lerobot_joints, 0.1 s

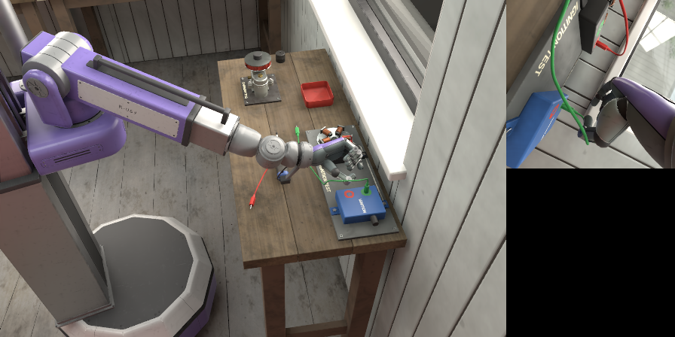R joints 38 72 73 -71 19 -14, 662 -423 94, 53 -81 -25, 84 54 1, 8, tips 18 29 104, 18 67 105, 6 36 87, -9 31 78, -18 32 70. Torso joints 630. Camera 175 -1084 950, 21 66 -72, 93 -36 -6
{"j1.pos": 37.9, "j2.pos": 71.9, "j3.pos": 73.1, "j4.pos": -71.3, "j5.pos": 19.3, "j6.pos": -14.1, "grip.pos": 8, "thumb_x.pos": 18.2, "thumb_y.pos": 28.9, "thumb_z.pos": 104.2, "index_x.pos": 17.9, "index_y.pos": 66.9, "index_z.pos": 105.4, "middle_x.pos": 6.2, "middle_y.pos": 36.2, "middle_z.pos": 86.8, "ring_x.pos": -8.6, "ring_y.pos": 31.1, "ring_z.pos": 77.9, "little_x.pos": -18.1, "little_y.pos": 32.3, "little_z.pos": 69.6, "t1.pos": 629.8}

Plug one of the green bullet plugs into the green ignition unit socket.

{"j1.pos": 30.9, "j2.pos": 75.7, "j3.pos": 44.2, "j4.pos": -62.3, "j5.pos": 0.2, "j6.pos": -13.1, "grip.pos": 9, "thumb_x.pos": 17.1, "thumb_y.pos": 28.8, "thumb_z.pos": 104.2, "index_x.pos": 17.6, "index_y.pos": 67.2, "index_z.pos": 104.6, "middle_x.pos": 6.6, "middle_y.pos": 36.2, "middle_z.pos": 87.0, "ring_x.pos": -8.5, "ring_y.pos": 31.1, "ring_z.pos": 77.9, "little_x.pos": -17.9, "little_y.pos": 32.6, "little_z.pos": 71.0, "t1.pos": 629.7}
